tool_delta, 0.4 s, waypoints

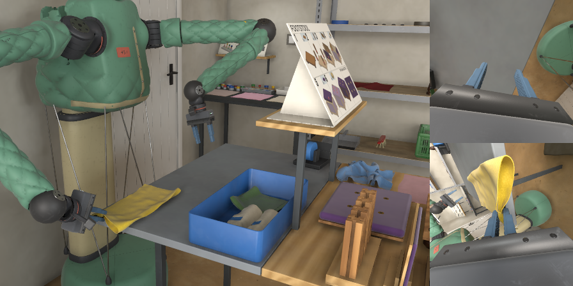R -329 564 1120, 41 50 76, -24 87 -44, 11. L -33 484 1672, 22 97 -12, -85 26 45, 60. Base. Camera 1385, 1 28 96, 100 -2 0

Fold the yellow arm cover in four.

R500503500500500500496 L500500500 B500500500
